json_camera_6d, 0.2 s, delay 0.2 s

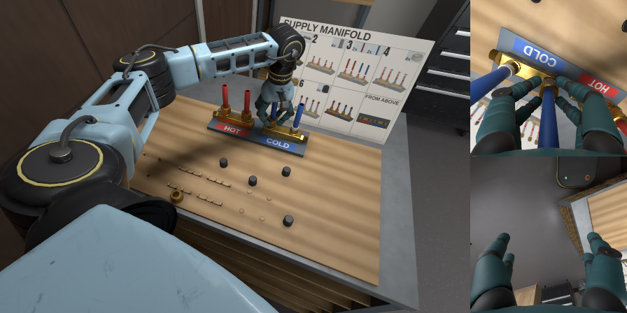R 504 132 155, 0 60 80, -72 -55 42, 112, tips 19 -66 131, 19 66 131, -19 66 131, -19 -66 131. L 111 -115 678, 0 60 80, -100 6 -4, 20, tips 18 18 131, 19 -18 131, -19 -18 131, -19 19 131. Base. Head 44 53. Camera 564, 0 -60 -80
{"right": {"position": [0.504, 0.132, 0.155], "rotation": [-0.691, 0.576, -0.436, -0.723, -0.550, 0.419], "gripper": 0.112, "thumb": [0.019, -0.066, 0.131], "index": [0.019, 0.066, 0.131], "middle": [-0.019, 0.066, 0.131], "ring": [-0.019, -0.066, 0.131]}, "left": {"position": [0.111, -0.115, 0.678], "rotation": [0.072, 0.796, -0.602, -0.997, 0.059, -0.041], "gripper": 0.020, "thumb": [0.018, 0.018, 0.131], "index": [0.019, -0.018, 0.131], "middle": [-0.019, -0.018, 0.131], "ring": [-0.019, 0.019, 0.131]}, "base": [0.000, 0.000, 0.000], "head": [0.763, 0.922]}

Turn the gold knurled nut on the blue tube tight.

{"right": {"position": [0.503, 0.131, 0.155], "rotation": [-0.691, 0.576, -0.437, -0.723, -0.550, 0.418], "gripper": 0.112, "thumb": [0.019, -0.066, 0.131], "index": [0.019, 0.066, 0.131], "middle": [-0.019, 0.066, 0.131], "ring": [-0.019, -0.066, 0.131]}, "left": {"position": [0.111, -0.115, 0.678], "rotation": [0.074, 0.795, -0.602, -0.997, 0.061, -0.042], "gripper": 0.010, "thumb": [0.018, 0.013, 0.131], "index": [0.019, -0.013, 0.131], "middle": [-0.019, -0.014, 0.131], "ring": [-0.019, 0.014, 0.131]}, "base": [0.000, 0.000, 0.000], "head": [0.763, 0.922]}
